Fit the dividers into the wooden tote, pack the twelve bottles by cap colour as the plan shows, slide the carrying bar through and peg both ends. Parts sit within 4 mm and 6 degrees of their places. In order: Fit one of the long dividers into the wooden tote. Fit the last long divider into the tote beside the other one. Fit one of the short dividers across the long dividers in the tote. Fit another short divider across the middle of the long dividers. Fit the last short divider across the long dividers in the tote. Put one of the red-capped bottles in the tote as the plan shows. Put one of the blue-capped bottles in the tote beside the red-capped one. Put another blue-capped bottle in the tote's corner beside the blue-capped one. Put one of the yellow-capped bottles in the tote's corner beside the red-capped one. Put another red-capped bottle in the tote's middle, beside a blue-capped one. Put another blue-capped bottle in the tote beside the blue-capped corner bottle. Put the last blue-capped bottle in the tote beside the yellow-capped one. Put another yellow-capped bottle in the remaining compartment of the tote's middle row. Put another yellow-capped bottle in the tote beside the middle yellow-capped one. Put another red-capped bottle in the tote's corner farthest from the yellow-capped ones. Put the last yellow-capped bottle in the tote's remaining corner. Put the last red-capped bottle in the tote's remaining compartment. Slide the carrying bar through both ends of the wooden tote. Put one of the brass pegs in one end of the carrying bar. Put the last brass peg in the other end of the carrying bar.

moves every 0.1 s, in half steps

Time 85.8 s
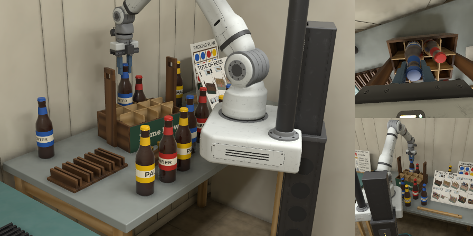C520 R449617689499600501575500566031e509506637

R501570499
R501562499
R501546499
R501530499
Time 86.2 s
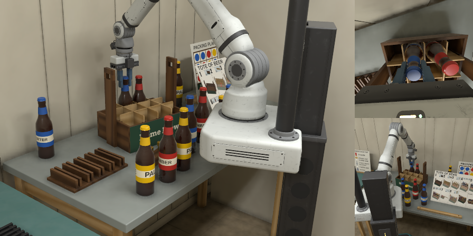C520 R449630689500600500575500566031e504512641

R501512499
hold
hold
R501500501500500500515
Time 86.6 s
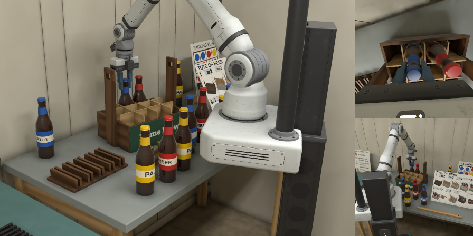C520 R449631689500600500575500566031e503513642

hold
hold
R501500499
hold
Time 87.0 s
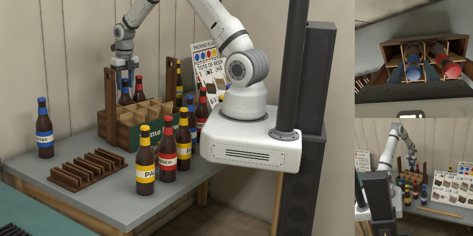C520 R449631689500600500575500566046e503513642

hold
R500488500
R500470500
R500452500
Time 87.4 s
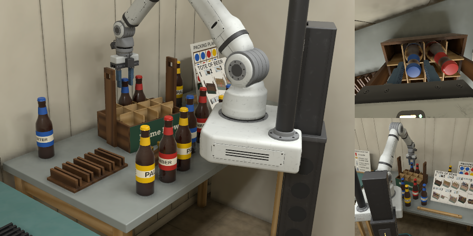C520 R449627689500600500575500566046e504512641

R500440500
R510444499
R528452498
R557464496499500499503
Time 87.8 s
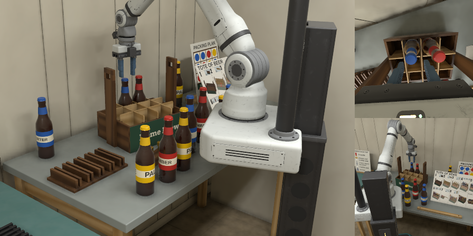C520 R452618689500600501575500567046e509506638

R581470495
R599478494
R608482495
R612486493500500500504
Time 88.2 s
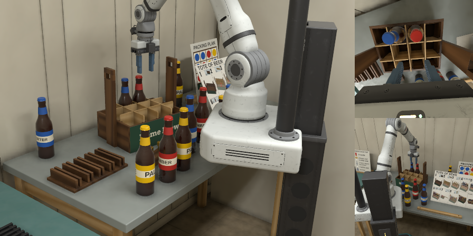C520 R473612687500600500575500567053e521498634

R612488493
R611490492
R611492492
R612494493500500497503
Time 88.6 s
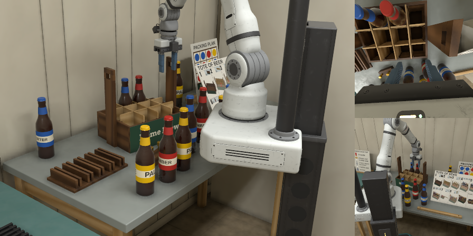C520 R496611686499600500575500567056e534491629

R612496493
R611498495
R611498495
R612500493
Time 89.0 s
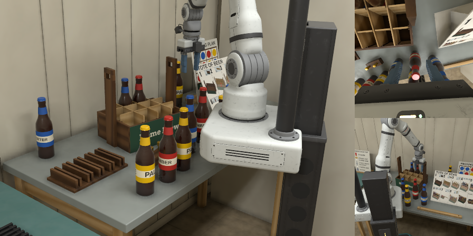C520 R519610684500600500575500567056e544488624

R612502493
R612504493
R612504493
R608508495
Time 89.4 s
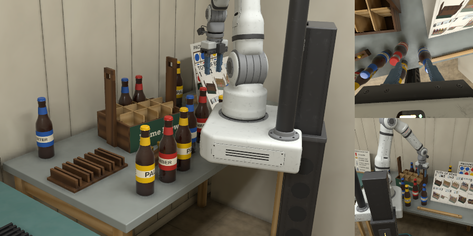C520 R542611683500600500575500567056e552486620

R598512496
R576518497
R554522499
R530520499
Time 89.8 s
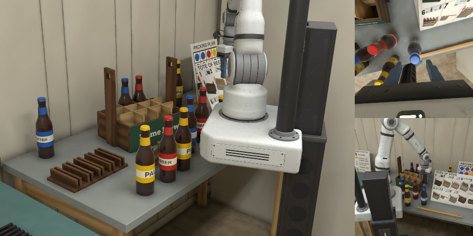C520 R556615682500600500575500567056e557486621

hold
R501502501
R500500500500500500500
hold
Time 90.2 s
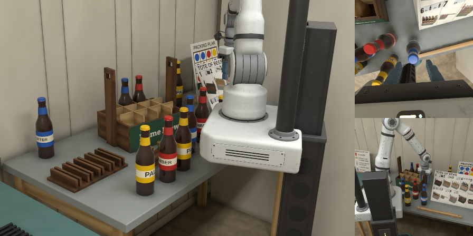C520 R557616682500600500575500567056e557486622

hold
R499520499
R499544496
R500562497
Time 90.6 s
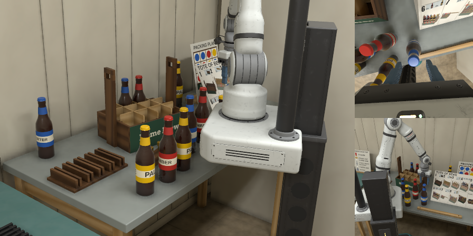C520 R557620681500600500575500567056e557487626

R500566500
R500560500
R500548500
R500526500
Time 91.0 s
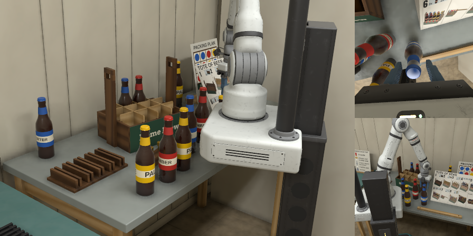C520 R557633681500600500575500567056e557492637

hold
hold
R500500500500500500460
R500500500500500500460
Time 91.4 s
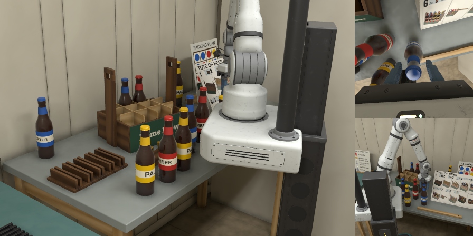C520 R557633681500600500575500567056e557492639

R500500500500500500460
R500500500500500500460
R500500500500500500460
hold
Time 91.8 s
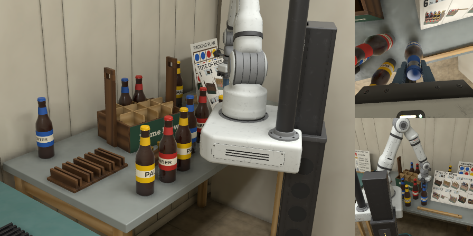C520 R557633681500600500575500567031e557492639

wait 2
R500478500
R500454500
R500426500
R500404500
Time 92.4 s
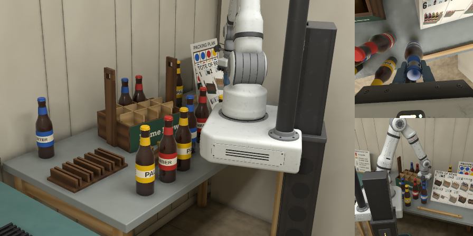C520 R557626681500600499575500567031e557489631

R500388503
R500382503
R499382501
R497382500
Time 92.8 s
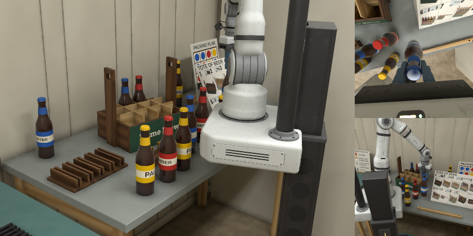C520 R557603681500600499575500567031e557484611

R484386501
R467390500
R442402500
R422414499
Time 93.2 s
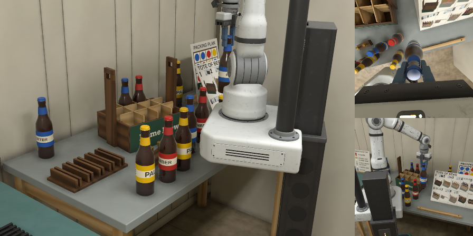C520 R552583681500600499575500567031e558483598

R407428497
R400438498
R393450497
R390456497
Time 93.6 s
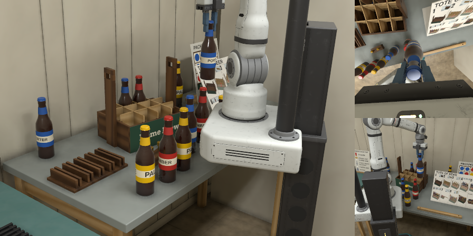C520 R531568680501600500575500567031e558483596

R387464497
R385468498
R384474497
R381478497
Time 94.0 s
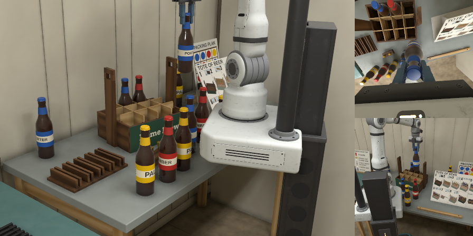C520 R508561680501600500575500567031e554483602

R383484495
R381486497
R381490497
R381494497
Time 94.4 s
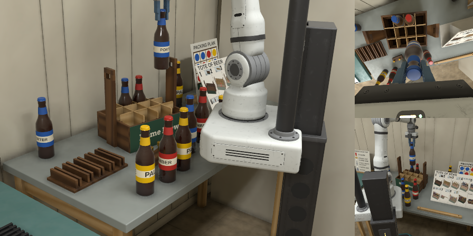C520 R484559679501600500575500567031e544485610

R381500497
R381506497
R383514495
R383522495
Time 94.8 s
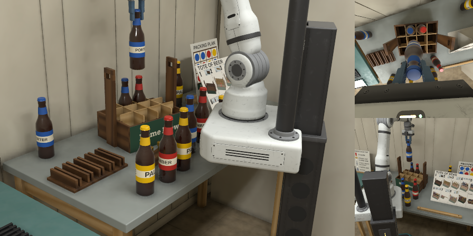C520 R460560678500600500575500567031e530489618

R391538495
R400554496
R422578496
R445594497
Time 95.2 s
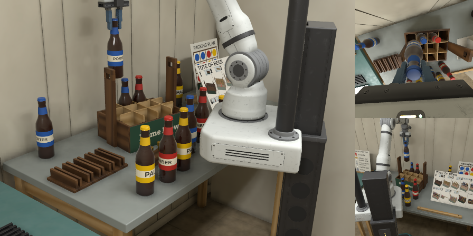C520 R440571677500600500575500567031e515497625

R472600499
R490594501
R500576500
R503552500
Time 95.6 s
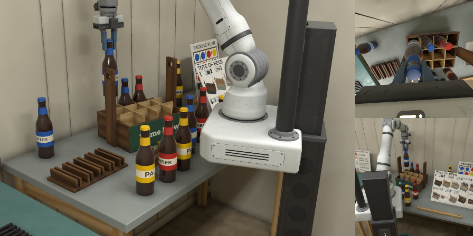C520 R436590677500600500575500567031e509501628

R501524499
hold
hold
hold
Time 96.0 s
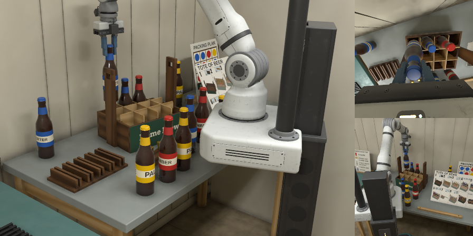C520 R436593677500600500575500567031e508502628

R500510500
R501526499
R503534500
R503532500
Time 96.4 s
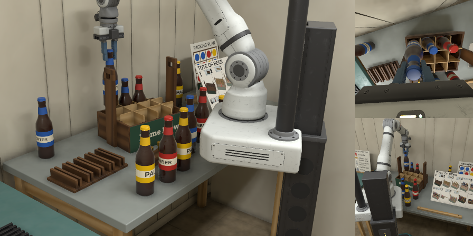C520 R436599677500600500575500567031e507503629

R503532500
R501536499
R501552499
R501566499
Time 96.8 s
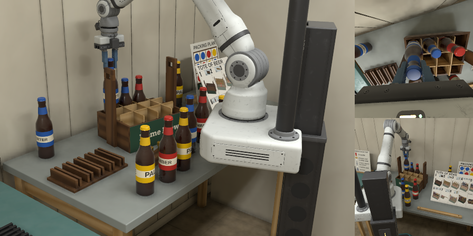C520 R436609677500600500575500567031e504506631

R501574499
R501574499
R501570499
R500560500
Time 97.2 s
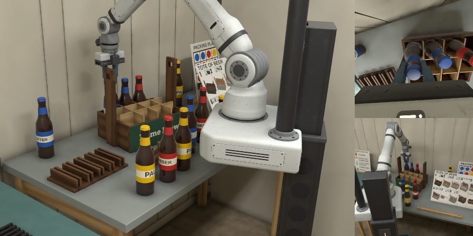C520 R436625677500600500575500567031e499511634

R500544500
R501528499
R503512497
R501502499
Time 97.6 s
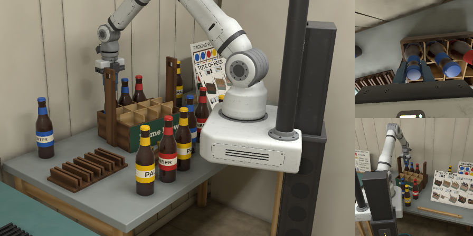C520 R436631677500600500575500567031e497515636

hold
hold
R501500501500500500515
hold
hold
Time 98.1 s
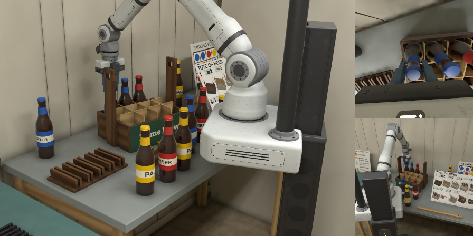C520 R436631677500600500575500567043e496515636

hold
hold
hold
R501488499
R500468500
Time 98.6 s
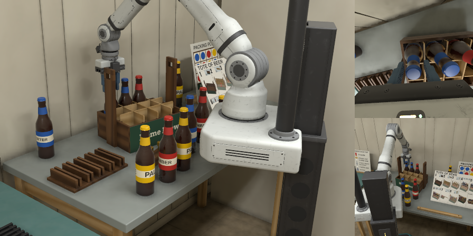C520 R436629677500600500575500567046e497514636

R500438500
R500414500
R500400500
R500396500
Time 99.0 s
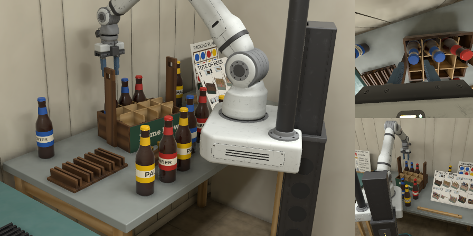C520 R436612677500600500575500567046e502508632

R503406489
R512422469500500500500
R522440441500500500503
R531456416
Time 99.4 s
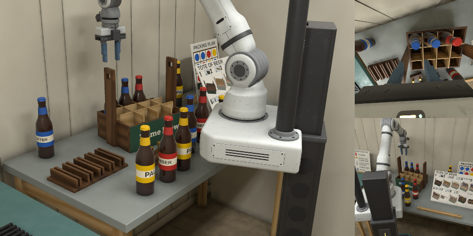C520 R439597669500600500575500566048e510500626

R538470398500500500504
R541480392
R541488389
R541496389
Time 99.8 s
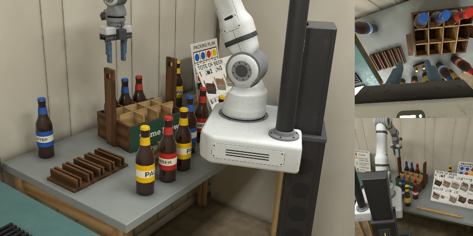C520 R447593647499600501575500567050e520492613

R541500389499500499504
R541502389
R541504389
R541506389
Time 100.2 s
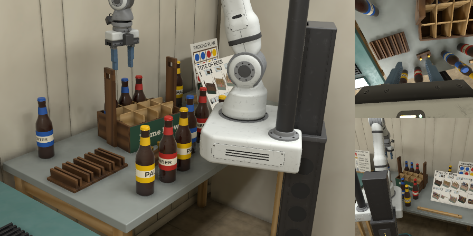C520 R455594627500600501575500566054e530487603

R541510389
R541512389
R541514389497500500503
R543518391
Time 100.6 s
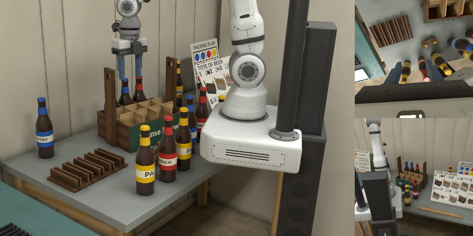C520 R463596604500600501575500566055e539484597

R541522392
R540524391
R539528392
R538536395
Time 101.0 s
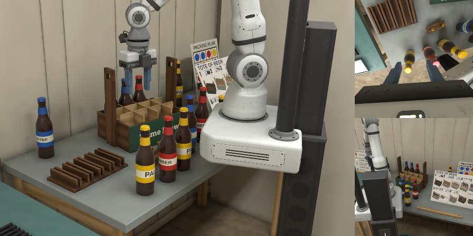C520 R472602580500600501575500566057e543484593

R535544403
R529552415
R522556436
R514550462
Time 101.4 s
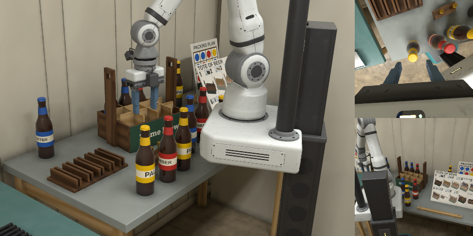C520 R478611565500600501575500567057e538485588

R506536483
hold
R499504499
R500500500500500500500
hold
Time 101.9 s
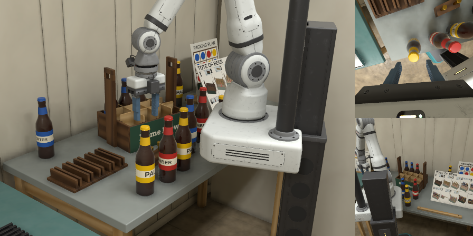C520 R479616563500600500575500566057e534486585

hold
R497514503
R494530505
R494546505
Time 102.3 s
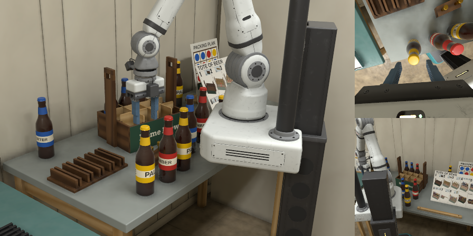C520 R478619564500600500575500567057e531487585

R497550503
R501552501
R501550501
R500542500
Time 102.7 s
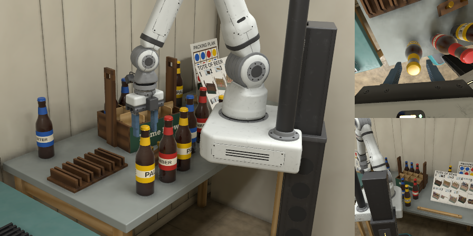C520 R478630564500600500575500566057e522490581

R500532500
R500518500
hold
hold
R500498500500500500460
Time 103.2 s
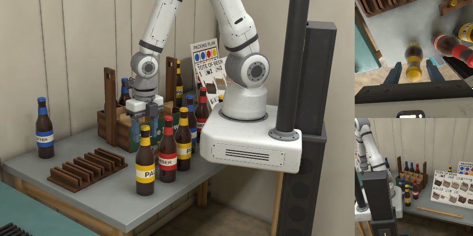C520 R478634564500600500575500566057e517493579

R500500500500500500460
R500500500500500500460
R501500501500500500460
R503500500500500500461
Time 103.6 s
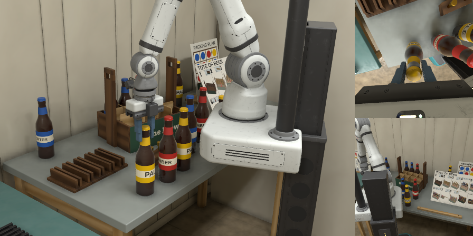C520 R478634564500600500575500566031e517492579

hold
R500500500
R500500500
hold
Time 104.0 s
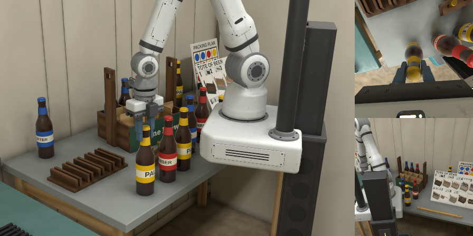C520 R478634564500600500575500567031e517492579

hold
R500480500
R500456503
R494428511
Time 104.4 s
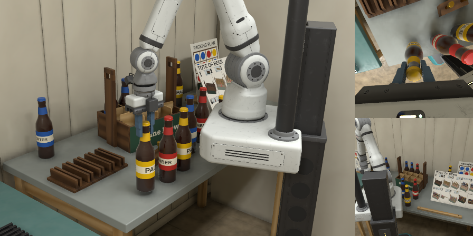C520 R478628564501600500575499567031e521491581

R492410524
R485404539
R481406556
R477414571
